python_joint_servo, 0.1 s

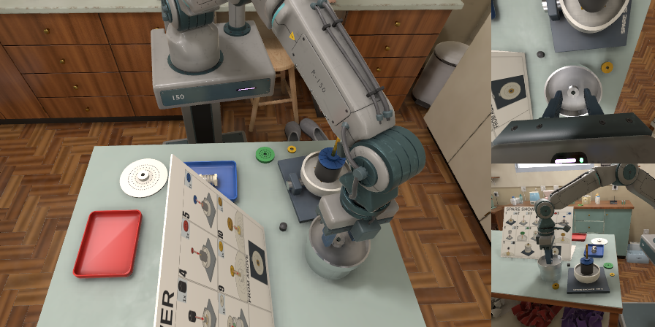R joints -16 53 4 62 -4 65 19, 689 200 92, 1 -1 -100, -3 100 -1, 41. Torso joints 526. Base. Camera 892 -24 627, -59 13 -80, 20 98 1
arm.servo_j([-0.274, 0.917, 0.073, 1.088, -0.073, 1.130, 0.324])
arm.gripper.move(0.041)
torso.move(0.526)
base.move(0.000, 0.000, 0.000)

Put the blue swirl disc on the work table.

arm.servo_j([-0.281, 0.856, 0.074, 1.123, -0.071, 1.157, 0.332])
